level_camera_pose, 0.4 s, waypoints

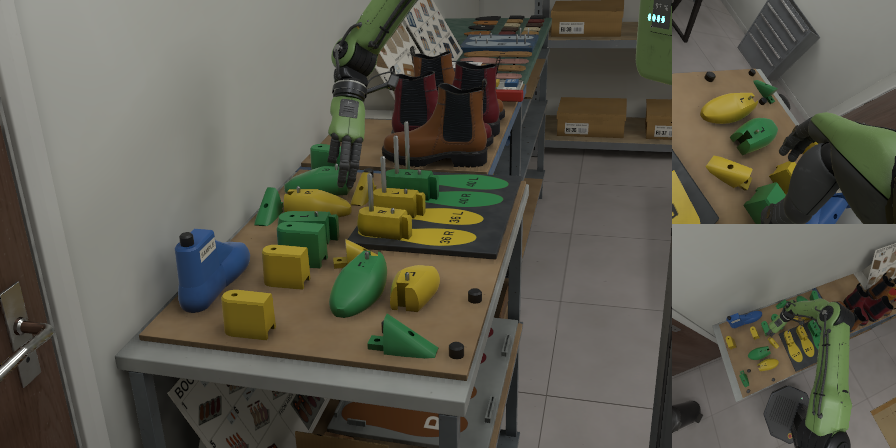R -18 562 1490, -21 98 1, -2 0 -100, 65, tips 15 6 125, 24 87 125, 7 87 126, -10 40 66. Base. Camera 746, -3 41 91, 100 7 0
R496641623479598501498500400065t500500500i500500500m500500500r500500500 B500500500

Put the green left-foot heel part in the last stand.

R485641631474596510453497412070t500498500i500503500m499503500r500500499
